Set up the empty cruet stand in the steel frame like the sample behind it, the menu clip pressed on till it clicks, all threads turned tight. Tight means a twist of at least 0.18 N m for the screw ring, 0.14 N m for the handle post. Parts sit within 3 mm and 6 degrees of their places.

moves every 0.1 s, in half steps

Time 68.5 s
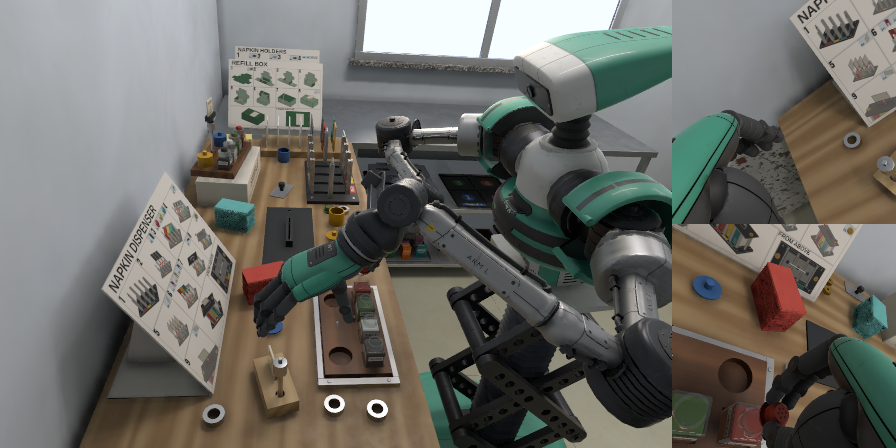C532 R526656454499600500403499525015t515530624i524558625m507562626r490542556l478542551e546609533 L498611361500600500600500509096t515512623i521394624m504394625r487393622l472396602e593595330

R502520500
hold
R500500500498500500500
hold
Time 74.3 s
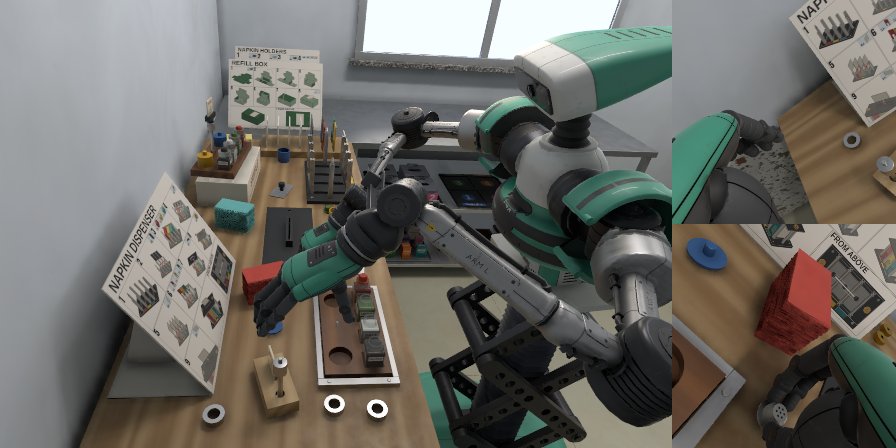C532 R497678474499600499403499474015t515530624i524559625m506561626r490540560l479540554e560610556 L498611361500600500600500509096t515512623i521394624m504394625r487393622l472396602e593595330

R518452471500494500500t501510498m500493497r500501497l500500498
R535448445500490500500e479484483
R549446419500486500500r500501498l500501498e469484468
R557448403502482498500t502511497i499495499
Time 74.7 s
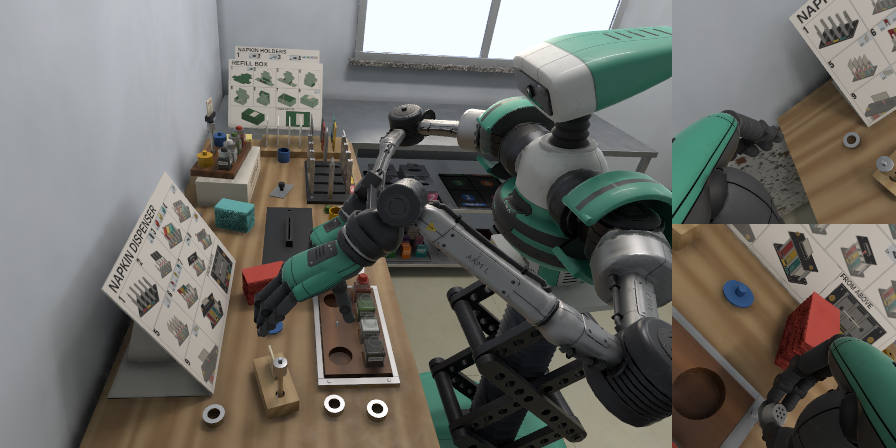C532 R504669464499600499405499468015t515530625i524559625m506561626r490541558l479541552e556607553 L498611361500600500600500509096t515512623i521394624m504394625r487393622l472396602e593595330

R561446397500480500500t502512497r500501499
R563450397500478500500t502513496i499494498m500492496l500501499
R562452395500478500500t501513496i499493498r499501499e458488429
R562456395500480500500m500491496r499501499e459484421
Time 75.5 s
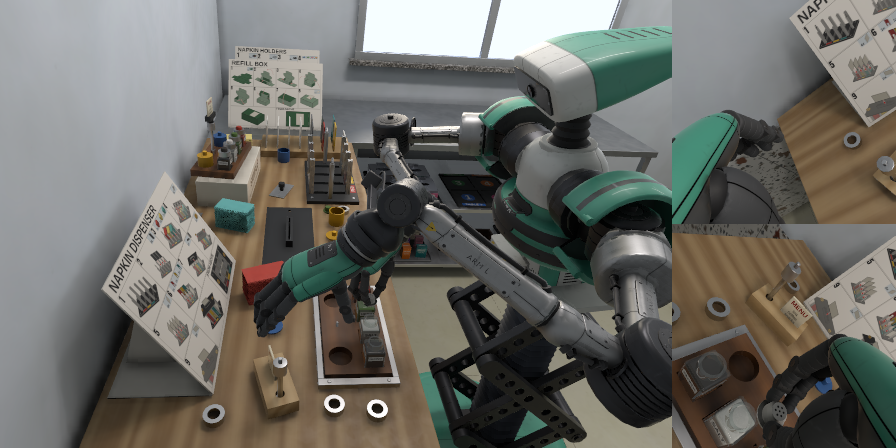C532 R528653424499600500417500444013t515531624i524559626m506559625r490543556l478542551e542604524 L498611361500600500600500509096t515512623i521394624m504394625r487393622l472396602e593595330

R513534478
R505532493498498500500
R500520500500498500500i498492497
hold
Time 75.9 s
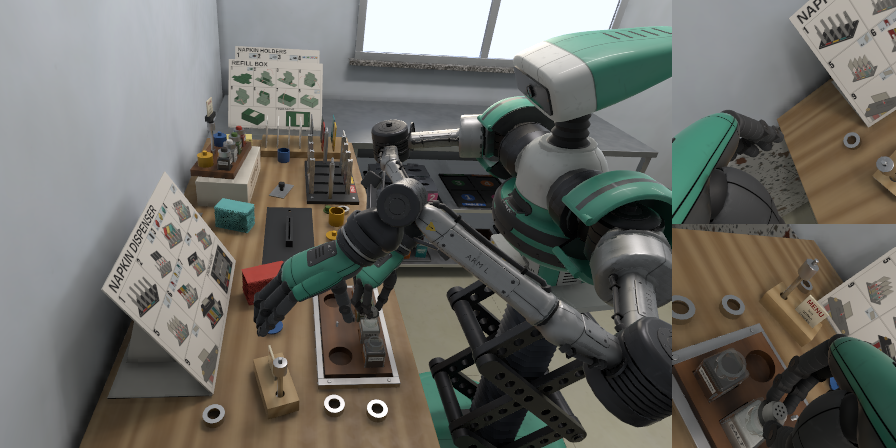C532 R529660422500600500418500443013t515531624i524560626m506558625r490543556l478542551e542608522 L498611361500600500600500509096t515512623i521394624m504394625r487393622l472396602e593595330

hold
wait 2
R500500502500500502500
R501502504497500506500e501496504
R503504504495500511500
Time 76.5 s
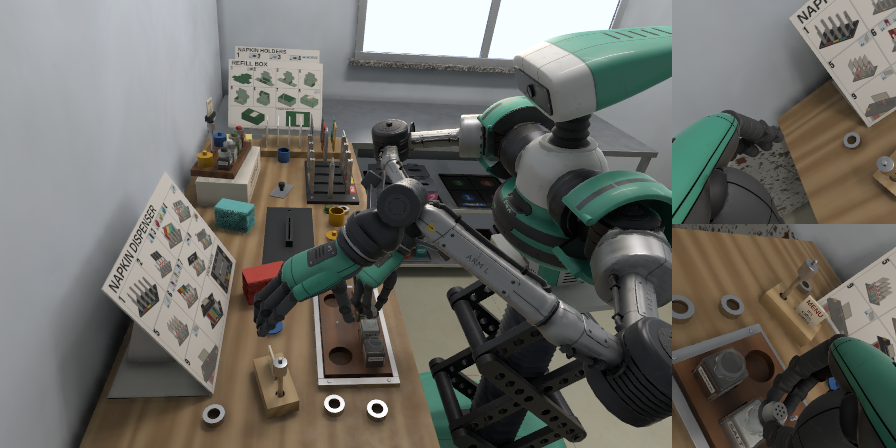C532 R529660422498600499418498442013t515531624i524560626m506558625r490543556l478542551e542607523 L498611361500600500600500509096t515512623i521394624m504394625r487393622l472396602e593595330

R503506504
R502510502498500502500
R500510500
R500512500
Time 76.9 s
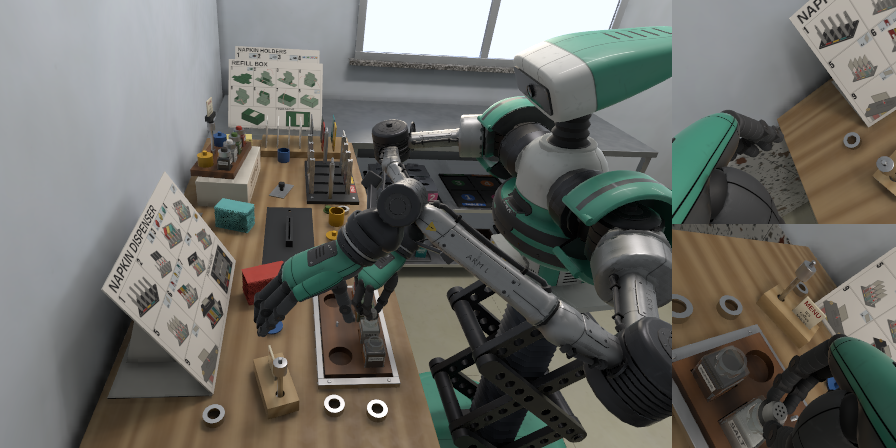C532 R529661422495600497418494442013t515531624i524560626m506558625r490543556l478542551e543608523 L498611361500600500600500509096t515512623i521394624m504394625r487393622l472396602e593595330

R500512500
R500510500
hold
hold
R500500502500502500500t501509498i499493498m500497499
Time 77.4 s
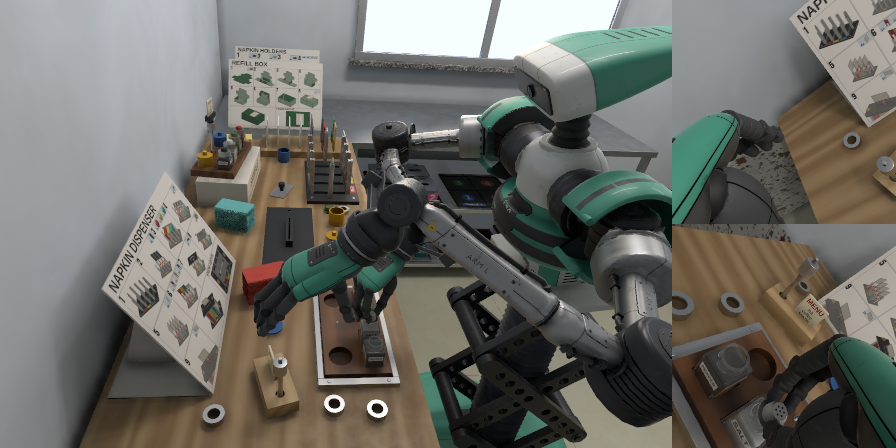C532 R529663422494600497418494443013t515531624i524560626m506558625r490543556l478542551e543609523 L498611361500600500600500509096t515512623i521394624m504394625r487393622l472396602e593595330

Rt500503499i500498499m500499499
R500500500500502500500t500499500i500501500m500501500
Rt500499500i500501500m500501500
Rt500498500i499502500m500502500
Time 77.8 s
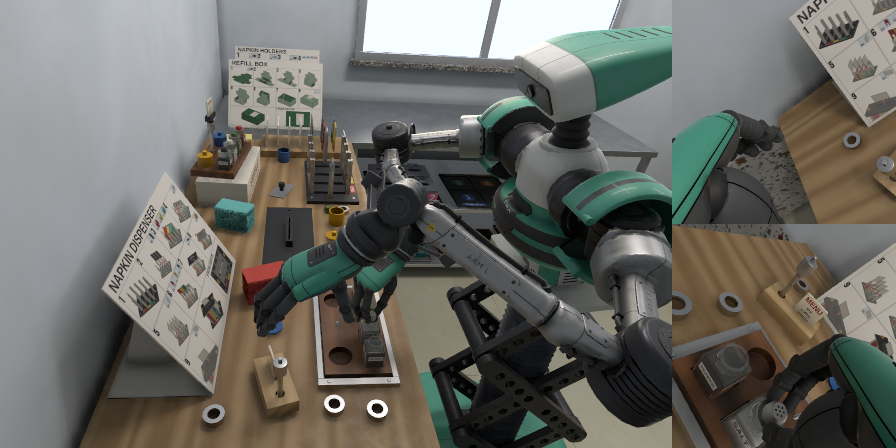C532 R529663422494600497418494444016t515529624i524561626m506559625r490543556l478542551e543610523 L498611361500600500600500509096t515512623i521394624m504394625r487393622l472396602e593595330

Rt500498500i500503500m500503500
Rt500494500i500507500m500508500r500499501l500499501
Rt500499500i500502500m500504500r500500503l500500503
R502486500t500495500i500506499m500507500r500500504l501498504
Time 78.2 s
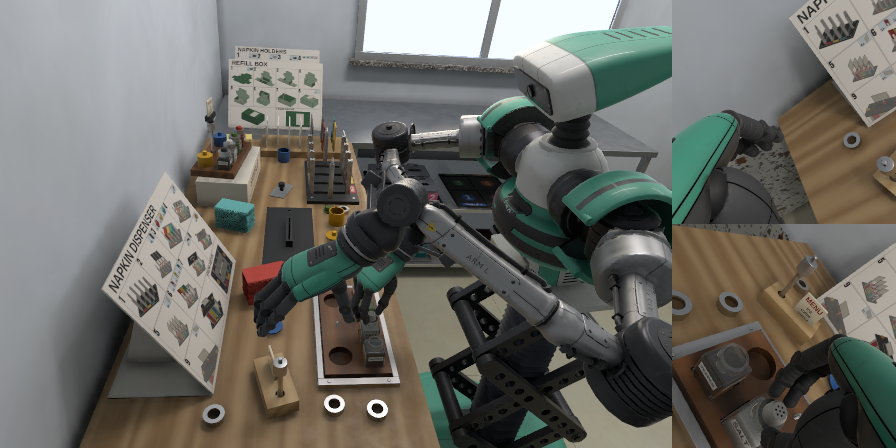C532 R529663422494600497418494444025t515526624i524566626m506565625r490542557l478542551e543610523 L498611361500600500600500509096t515512623i521394624m504394625r487393622l472396602e593595330

R502468500500498500500m500505500r500499503l500499502
R497450510500504500500t500498500i500505500r500497504l501498504
R494438527500512500500r500498504e498468518
R490446560500524500500r500498503l501499504e506468542
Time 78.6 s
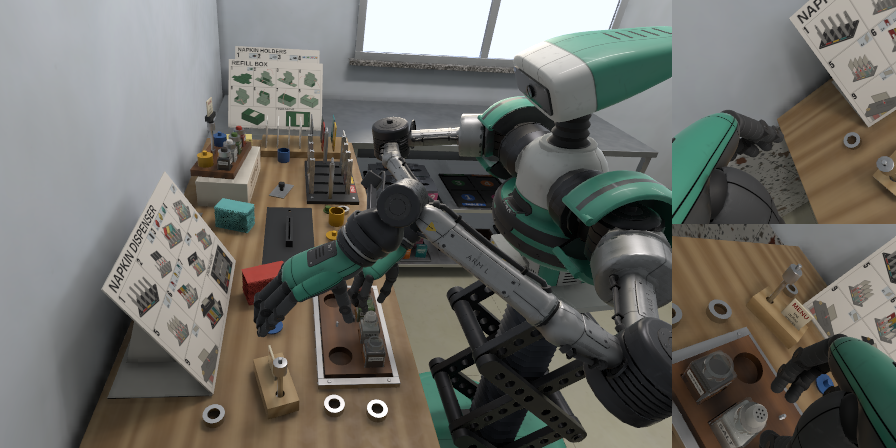C532 R529655424494600497416494446033t515523624i524571625m506570625r490540563l478539557e543606525 L498611361500600500600500509096t515512623i521394624m504394625r487393622l472396602e593595330

R483464597502532500500r500500502l500500502e517478568
R480482620502540498500r500500502l500500502e528488585
R477490626500546498500e536492586
R477494624500550498500e541494579
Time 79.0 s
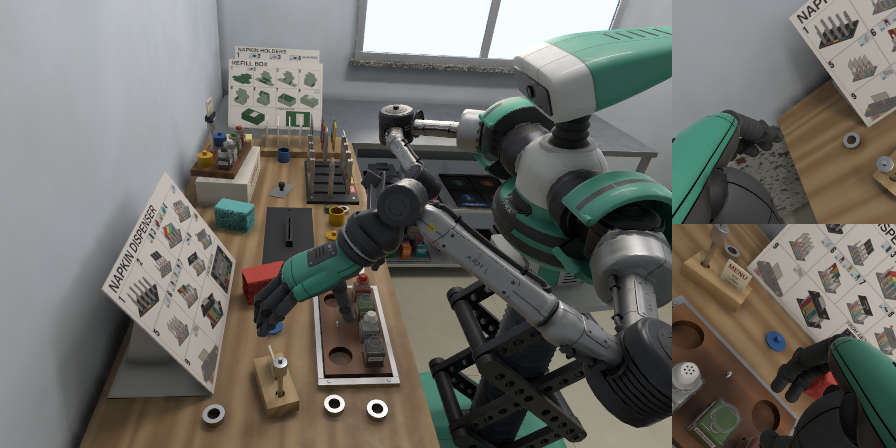C532 R525649447494600498405494471033t515523624i524571626m506571625r490540565l478539559e548602541 L498611361500600500600500509096t515512623i521394624m504394625r487393622l472396602e593595330

R478494622502552498500e542492571
R480496620502554498500e543492563
R478498620502556498500e544494557
R478500618502558498500e544494553
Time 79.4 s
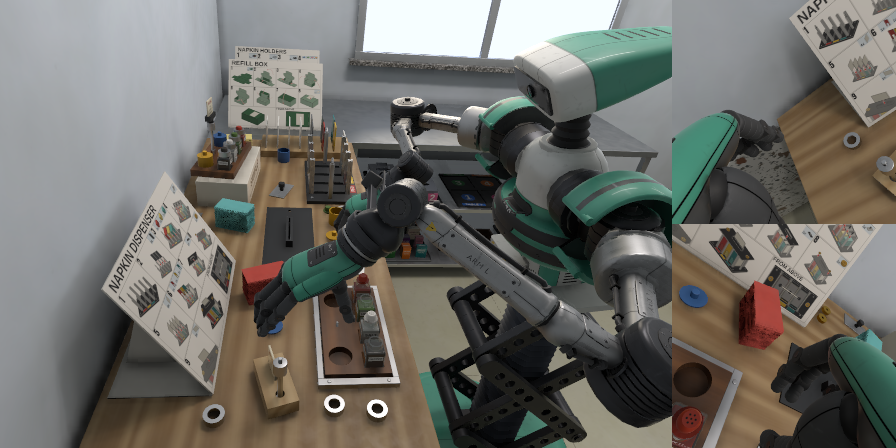C532 R521648471495600500400495508033t515523624i524571626m506571625r490540566l478539560e557601555 L498611361500600500600500509096t515512623i521394624m504394625r487393622l472396602e593595330

R478500618502560498500e543494547
R477500616502560498500e542494543
R477500616502560500500e542492539
R479502616500560500500
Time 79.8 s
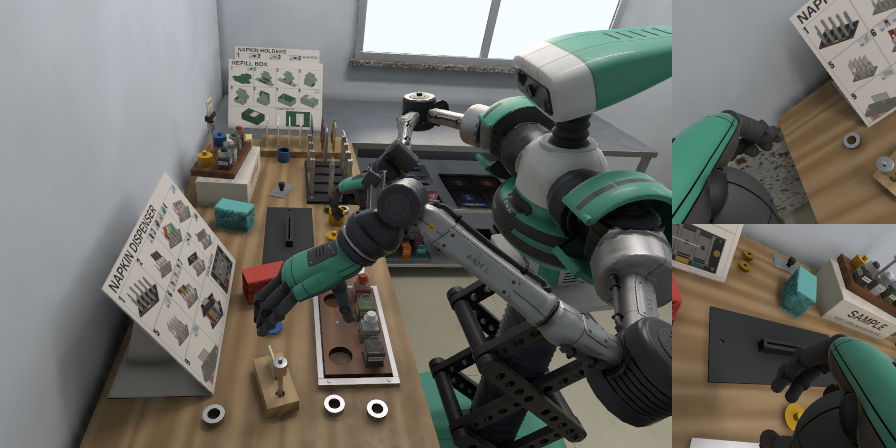C532 R516648495497600501412497548033t515523624i524571626m506571625r490540566l478539560e567599564 L498611361500600500600500509096t515512623i521394624m504394625r487393622l472396602e593595330

R480502618500560498500
R478504618500560498500
R478504618500558498500
R478506618500556500500
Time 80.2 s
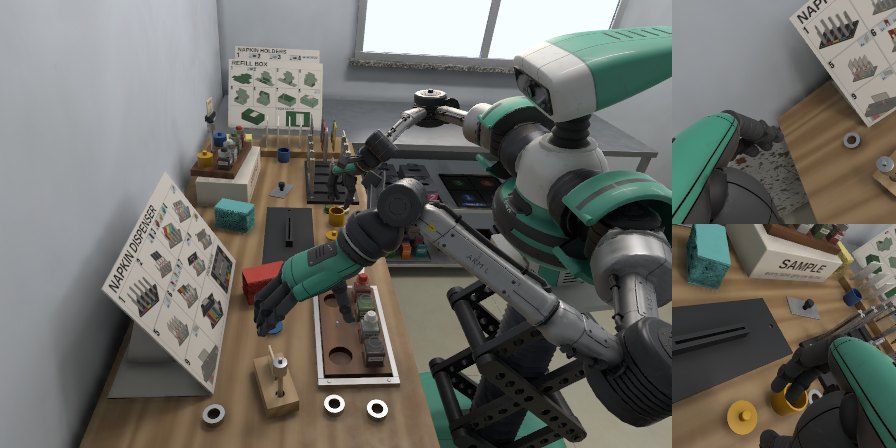C532 R513649516498600501436498577033t515523624i524571626m506571625r490540566l478539560e575599571 L498611361500600500600500509096t515512623i521394624m504394625r487393622l472396602e593595330

R478508618500556500500
R478514618500554500500
R480520620500552498500e517494510
R479532616500548500500
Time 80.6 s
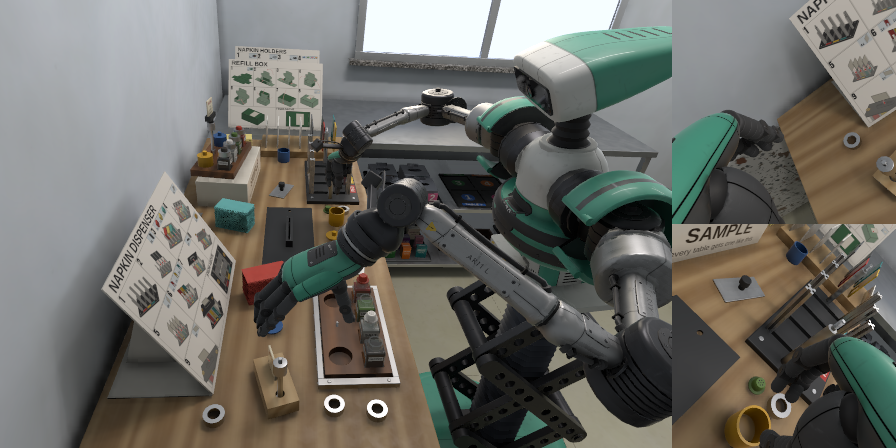C532 R508651541499600500470500596033t515523624i524571626m506571625r490540566l478539560e581598574 L498611361500600500600500509096t515512623i521394624m504394625r487393622l472396602e593595330

R480546606500544500500
R486570577500536500500
R494586541500530502500
R498578512502522502500
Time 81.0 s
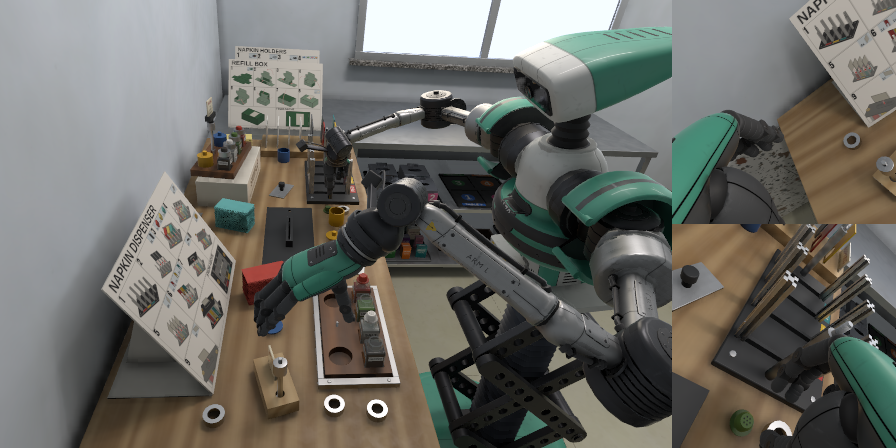C532 R505665560499600499502501600033t515523624i524571626m506571625r490540566l478539560e580601573 L498611361500600500600500509096t515512623i521394624m504394625r487393622l472396602e593595330

R500556500502514502500
R500528498
R502510500500502500500
hold
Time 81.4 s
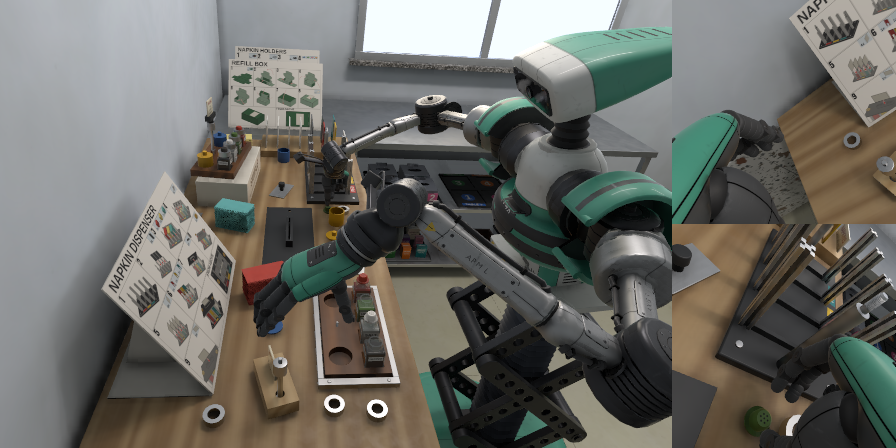C532 R504673561499600500509500600033t515523624i524571626m506571625r490540566l478539560e577604571 L498611361500600500600500509096t515512623i521394624m504394625r487393622l472396602e593595330

hold
R498514498
R496528501t500502500i500497500m501498500
R498536500t500504500i500494500m501496500
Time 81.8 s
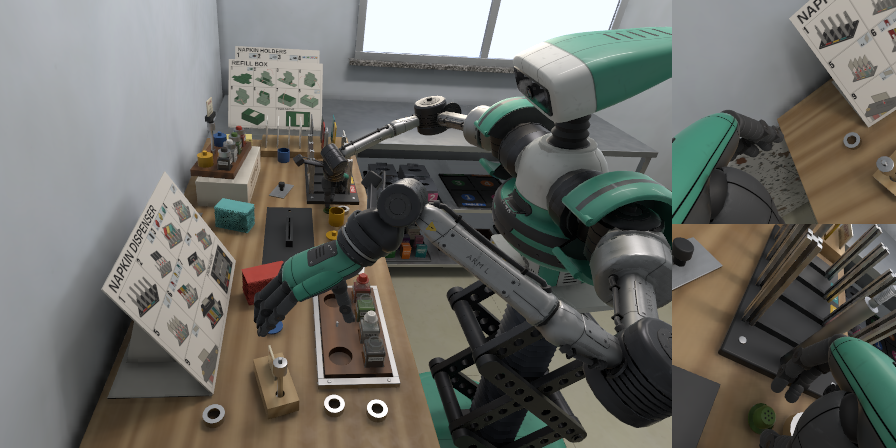C532 R504676561499600500509500600032t515524624i524571626m506570625r490540566l478539560e577605571 L498611361500600500600500509096t515512623i521394624m504394625r487393622l472396602e593595330

R500532500t500504500m500496500
R500520500t500504500i500494500m500496500
Rt500503500i500494500m500496500
R500500500t500503500i500494500m500496500
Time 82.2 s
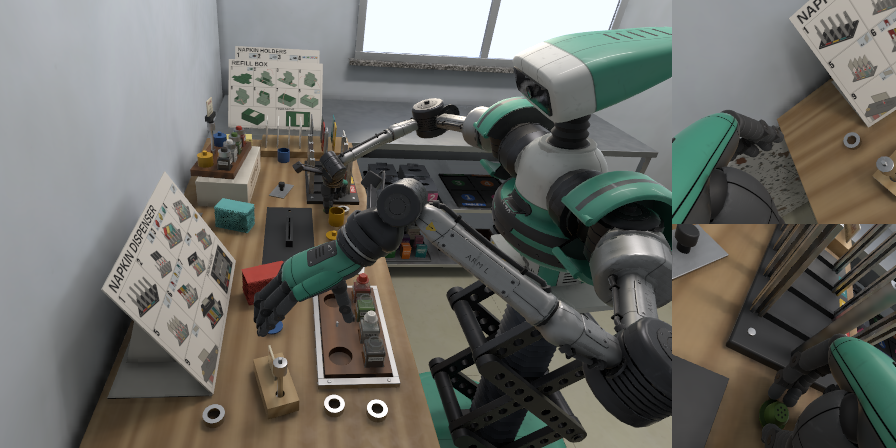C532 R504680561499600500509500600022t515528624i524564626m506565625r490540566l478539560e576606570 L498611361500600500600500509096t515512623i521394624m504394625r487393622l472396602e593595330

Rt500504500i500494499m500496500
Ri500494500m500501500
Rt500501500i499499500m500499500
Rt501505499i499498499m500497499l501500499
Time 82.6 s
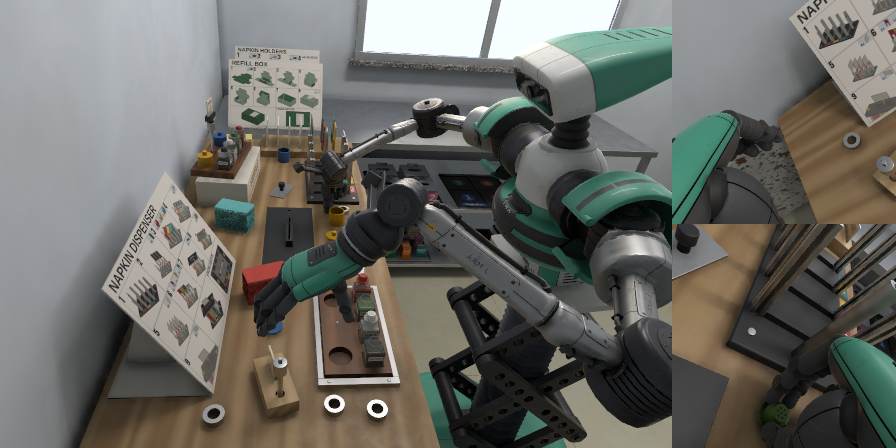C532 R504680561499600500509500600016t515529625i524558626m507564625r490540566l478539560e576606570 L498611361500600500600500509096t515512623i521394624m504394625r487393622l472396602e593595330

Rt501509497i498496498m500495498r500500497l501500497
hold
Rt501509497i499495498m499494498r500500497l501500497
R500496500i499494498r500500497l501500498
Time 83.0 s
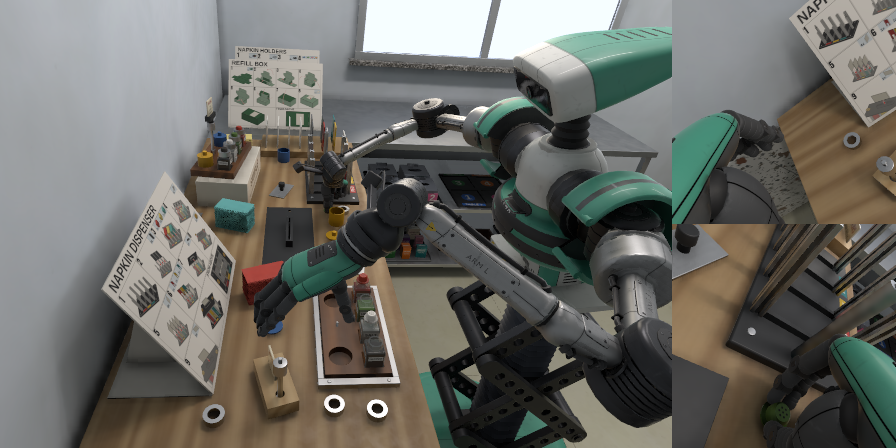C532 R504680561499600500509500600014t515531624i523559625m507562625r490540563l479539557e576606570 L498611361500600500600500509096t515512623i521394624m504394625r487393622l472396602e593595330

R500480500498498500500t501509498m500496499l500500498
R500458500498494500500r500500497l500500498e509478509
R502424498500486500500t502510498l500500498
R503398490500480500500r500501497l500501498
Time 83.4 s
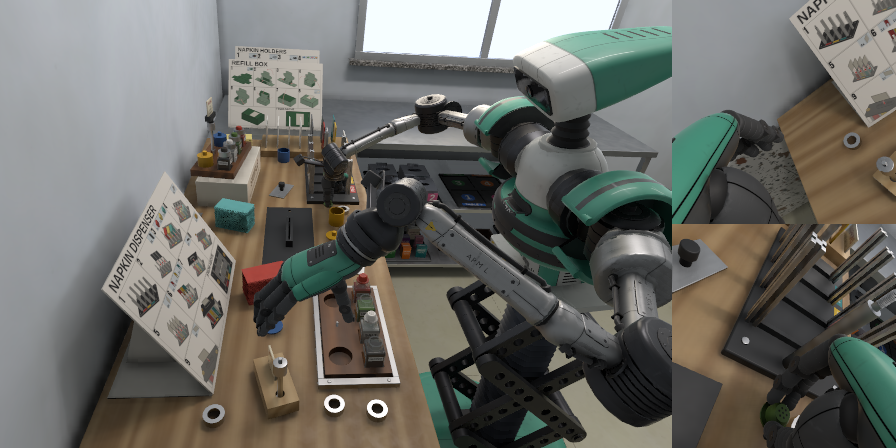C532 R504672560499600499504501600014t515531624i524558625m507561625r490540559l479539554e578602572 L498611361500600500600500509096t515512623i521394624m504394625r487393622l472396602e593595330

R509396460500474500500t502511497i499494498l500501498
R515408429500472500500t501512497i499493498m499495498
R519434401500468498500r500501499l500501499
R522456382500464498500l500501499
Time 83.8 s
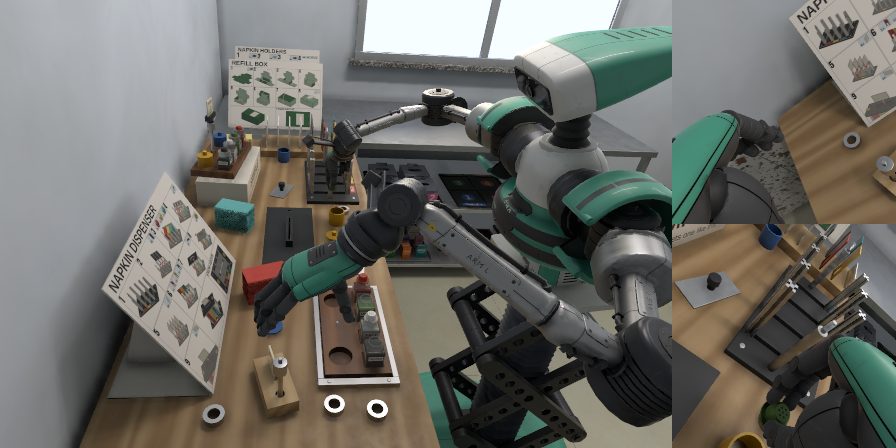C532 R506654551499600499487501599013t515531624i524558626m506561625r490540557l478540552e580598573 L498611361500600500600500509096t515512623i521394624m504394625r487393622l472396602e593595330

R525474371500460500500r500501499e467498482
R525482371500460500500e458498475
R527488371500458500500
R527492371498458498500r499502499
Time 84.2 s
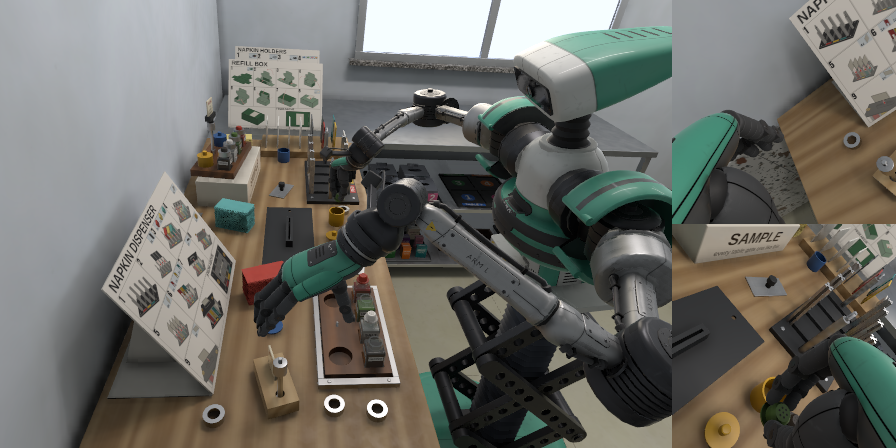C532 R512649522499600500457499590013t515532624i524558626m506561625r490541556l478541551e572599569 L498611361500600500600500509096t515512623i521394624m504394625r487393622l472396602e593595330

R525494371498458498500
R525496371498458498500e441508450
R527498369498456500500e437490440
R527500369498456500500e434466430
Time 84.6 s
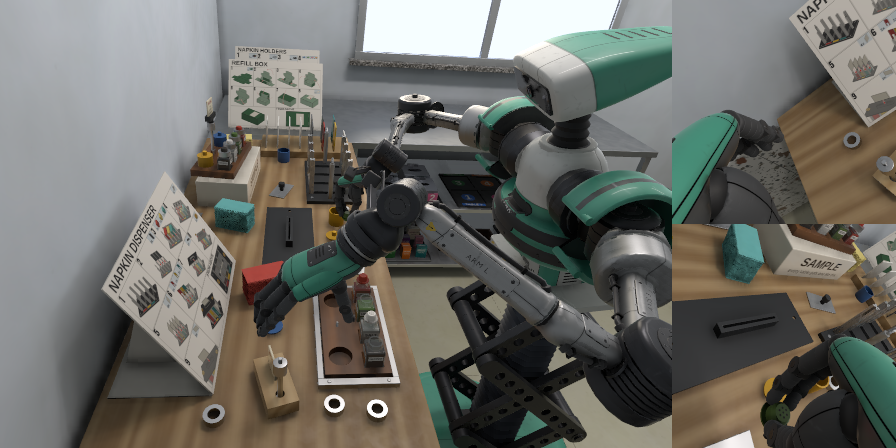C532 R517648495499600499432500573013t515532624i524558626m506561625r490543556l478541551e560600558 L498611361500600500600500509096t515512623i521394624m504394625r487393622l472396602e593595330

R525500371500458500500e435454422
R525502371500460500500e440464413
R525500369498462500500e447466406
R527504371498464500500e454474397
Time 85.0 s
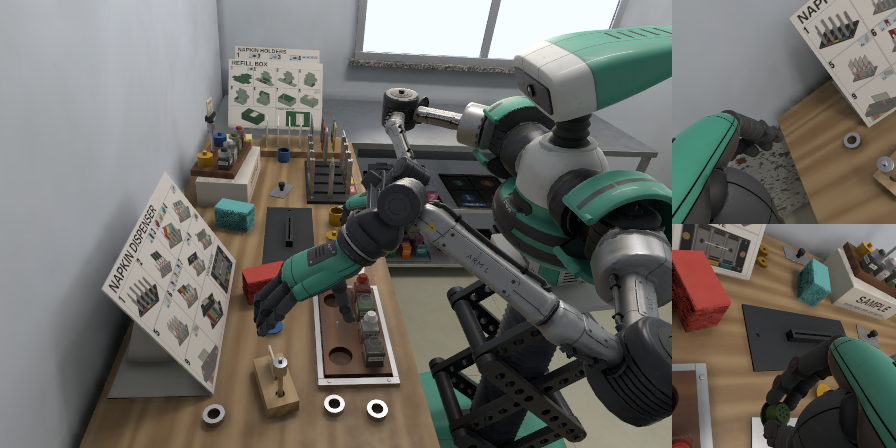C532 R522648468499600500414500550013t515532624i524558626m506561625r490543556l478541551e547592540 L498611361500600500600500509096t515512623i521394624m504394625r487393622l472396602e593595330

R527506371498468500500e460486398
R525512375498470500500e470504397
R520526396498476498500e480516414
R516538423498482500500e489520435
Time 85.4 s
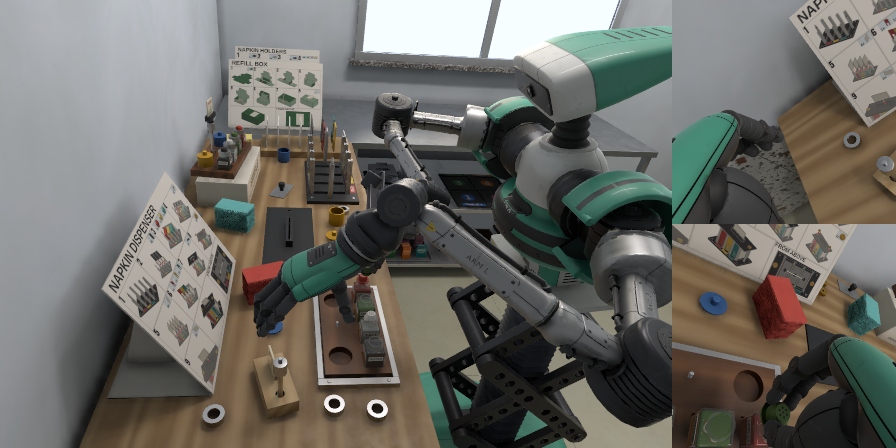C532 R527651443500600500405500531013t515532624i524558626m506561625r490543556l478541551e540591519 L498611361500600500600500509096t515512623i521394624m504394625r487393622l472396602e593595330

R509542460498490500500
R502536486498494500500
R500522500
hold
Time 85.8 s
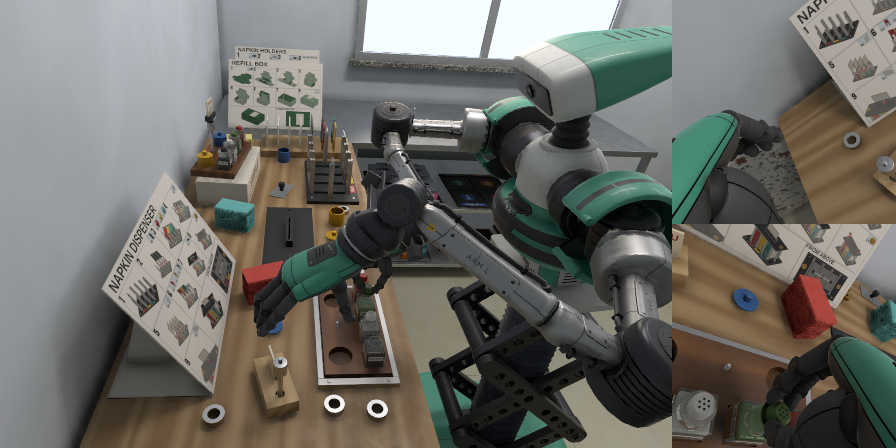C532 R528659438500600499403500526013t515532624i524558626m506561625r490543556l478541551e540595515 L498611361500600500600500509096t515512623i521394624m504394625r487393622l472396602e593595330

hold
hold
hold
R500500498503500504500
R499504496503500508500
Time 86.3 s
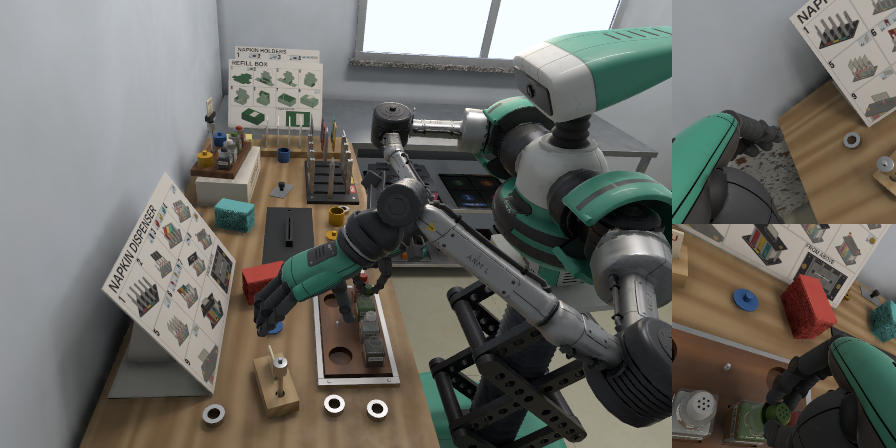C532 R528659438499600499403499526013t515532624i524558626m506561625r490543556l478541551e540595514 L498611361500600500600500509096t515512623i521394624m504394625r487393622l472396602e593595330

R499508496503500508500
R500510498
R500510500
R500512500
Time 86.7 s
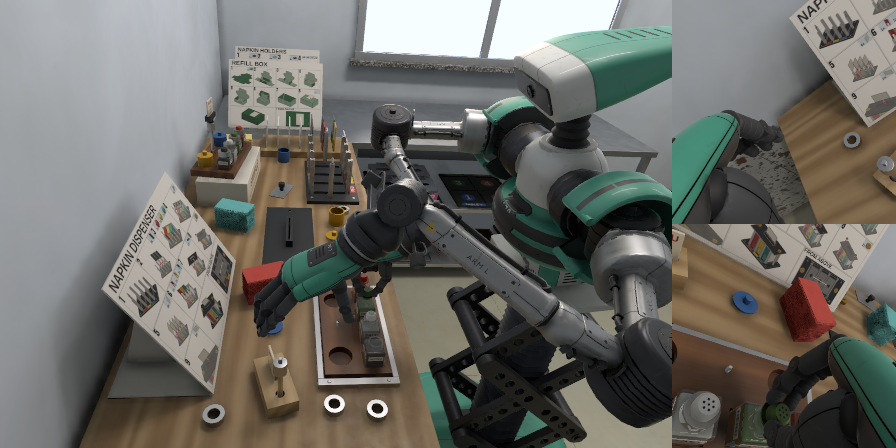C532 R528661437495600501403495526013t515532624i524558626m506561625r490543556l478541551e540596512 L498611361500600500600500509096t515512623i521394624m504394625r487393622l472396602e593595330

R500512500
R500512500
R500510500
hold
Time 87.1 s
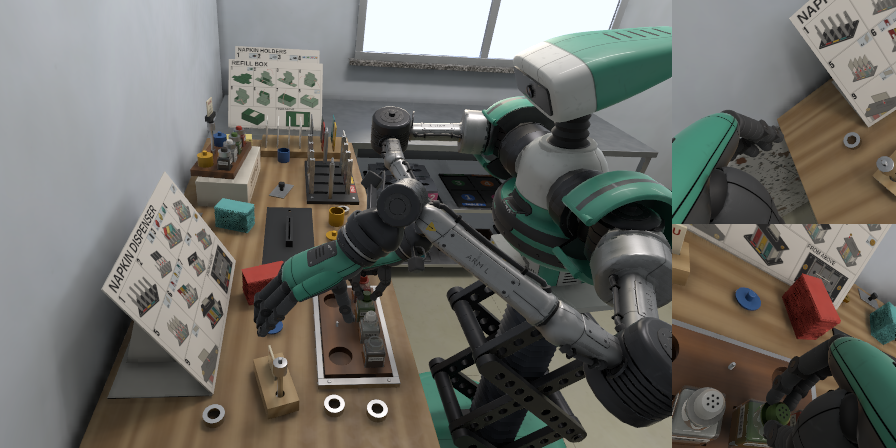C532 R528663437495600501403495526013t515532624i524558626m506561625r490543556l478541551e540597512 L498611361500600500600500509096t515512623i521394624m504394625r487393622l472396602e593595330

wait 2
Rt501505499i499497499m500498500
R502500502500502500500t500499500i500501500m500501500
hold
Rt500499500i500502500m500502500
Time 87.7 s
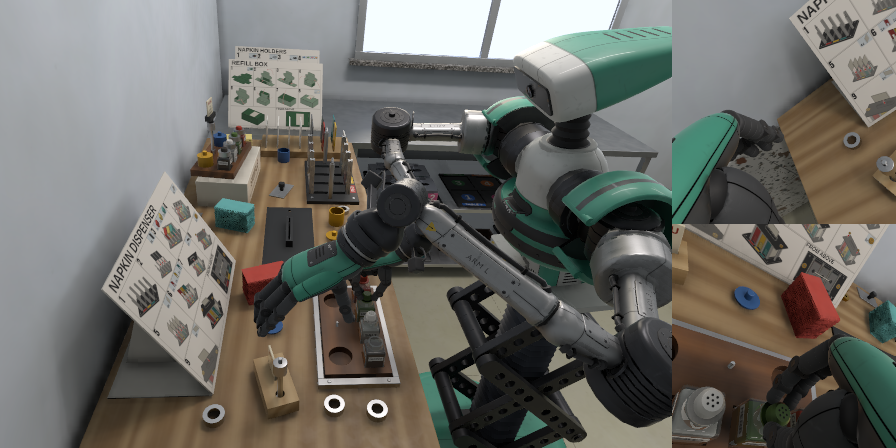C532 R528663437495600501404495527017t514530624i524560626m506563625r490543556l478541551e540597512 L498611361500600500600500509096t515512623i521394624m504394625r487393622l472396602e593595330

Rt500498500i500502500m500502500
Rt500497500i500503500m500504500
Rt500493500i500509500m500508500r500499502l500499503
Rt501500500i500504500m501504501r500498506
R498486498t501497500i500507500m501505500r500499505l501497504
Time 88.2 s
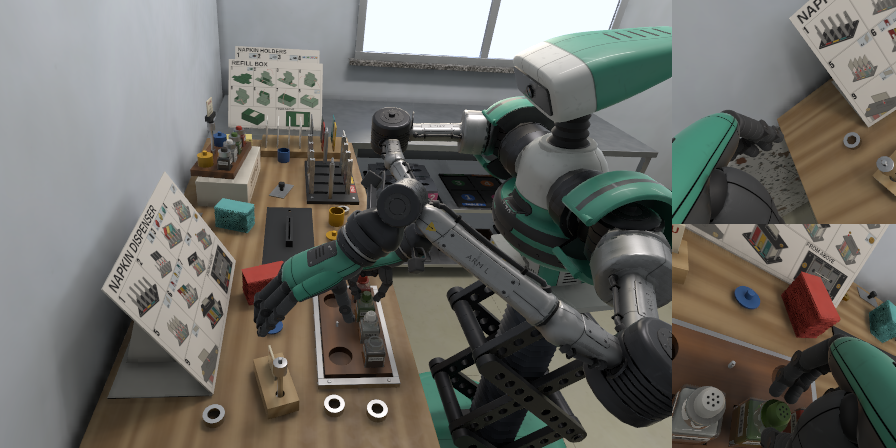C532 R528663437495600501404495526027t515526624i524566626m506569625r490541560l478540554e540597512 L498611361500600500600500509096t515512623i521394624m504394625r487393622l472396602e593595330

R498468498t500498500m500502500l501499505
R499450510500502500500t500497500r500498504e500472514
R500442528500508500500e502468526
R498456563500518498500r500499503l500500502e506462548
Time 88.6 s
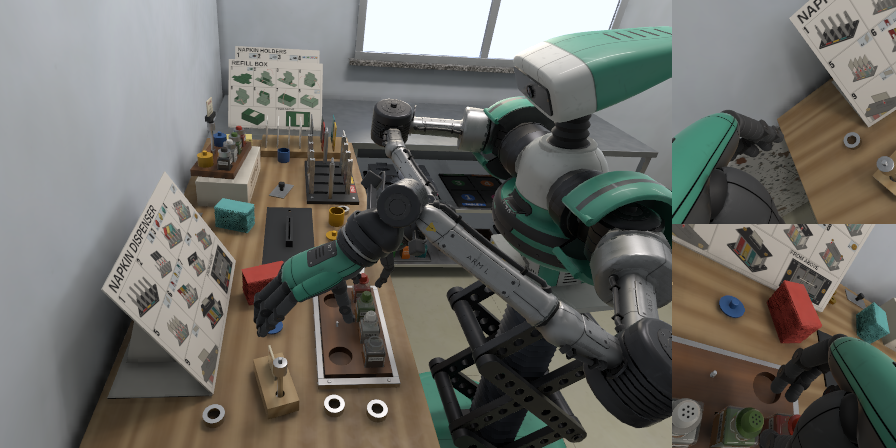C532 R528655440495600501404495529032t515523624i524570626m506571625r490540564l478539558e540593515 L498611361500600500600500509096t515512623i521394624m504394625r487393622l472396602e593595330

R497482599500526498500e513462577
R497504626500534498500r500501501e521478594
R498514633500538498500r500500501e530498599
R498518635500542498500r500500501l501500500e538508600
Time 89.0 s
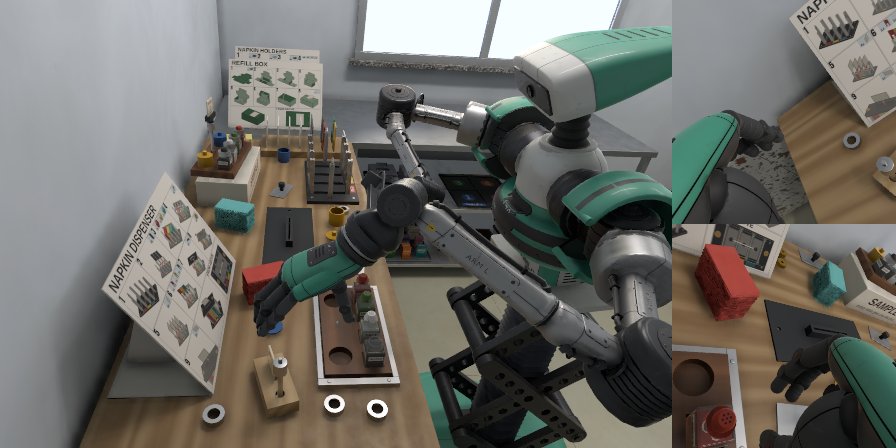C532 R527654466497600500415497552033t515523624i524571626m506571625r490540566l478539560e544588533 L498611361500600500600500509096t515512623i521394624m504394625r487393622l472396602e593595330

R500520635502546498500e544512597
R500522633502548498500e551516592
R498522632502548498500e559512589
R498524632500548498500e566510584
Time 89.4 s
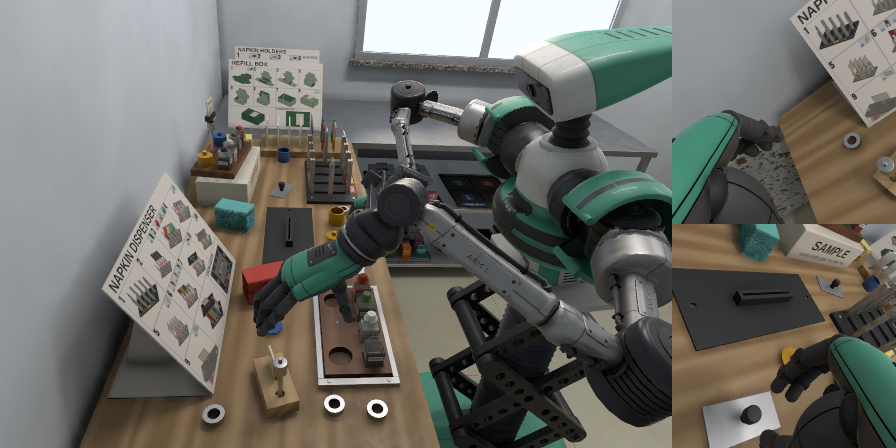C532 R527658493498600501437498577033t515523624i524571626m506571625r490540566l479539560e555591553 L498611361500600500600500509096t515512623i521394624m504394625r487393622l472396602e593595330

R500526633500548498500e574512581
R498524632500548498500e576512572
R498524632502546500500e580510566
R500526631502542500500e580510556
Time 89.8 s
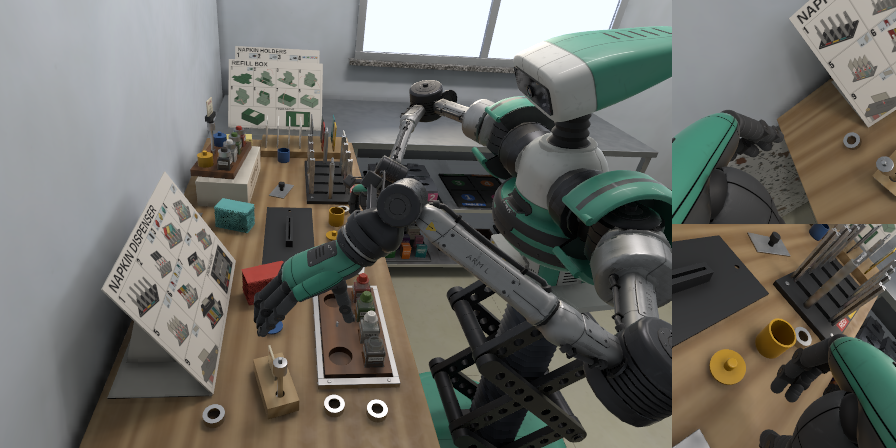C532 R527663517499600500462500592033t515523624i524571626m506571625r490540566l479539560e571593568 L498611361500600500600500509096t515512623i521394624m504394625r487393622l472396602e593595330

R500526633500540500500
R499528625500534500500
R500530615500528500500
R499530583502520500500
